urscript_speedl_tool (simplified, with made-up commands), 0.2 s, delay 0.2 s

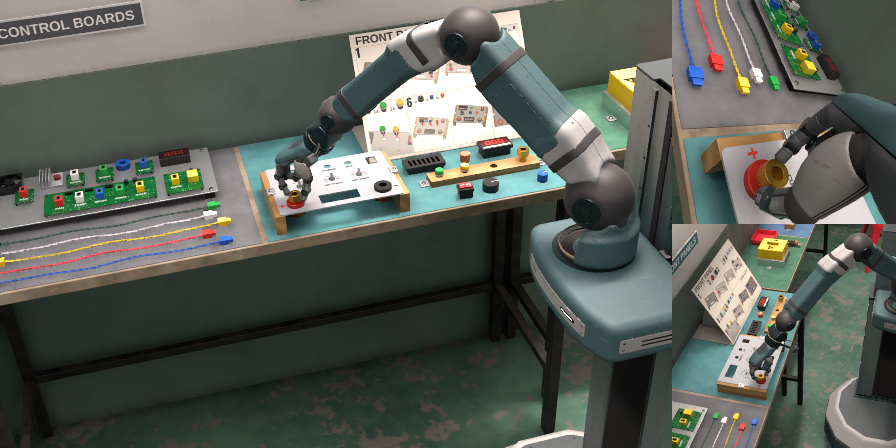R -150 1039 1663, -1 100 -1, -80 0 59, 15, tips 16 28 124, 17 71 125, 6 45 70. Base. Camera 1117, -4 56 83, 100 6 0

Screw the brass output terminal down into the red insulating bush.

speedl(in_tool([0.000, 0.000, 0.000, 0.00, 0.00, 0.00]), a=5)
rq_move(255)
set_thumb([0.009, 0.030, -0.002])
set_index([-0.006, -0.028, -0.002])
set_middle([0.000, 0.000, 0.000])
set_base([0.000, 0.000, 0.00])
